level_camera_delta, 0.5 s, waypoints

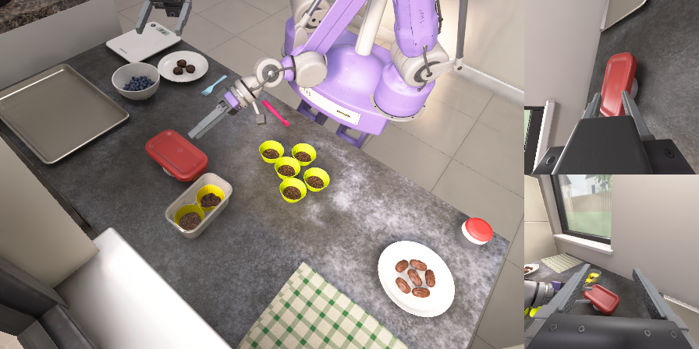R -209 427 706, -8 12 -99, -99 6 9, 80. L -127 628 570, -74 52 -42, 16 75 65, 38. Camera 1480, 5 81 58, 100 -7 0

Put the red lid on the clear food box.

R500500500 L488519540475532495500
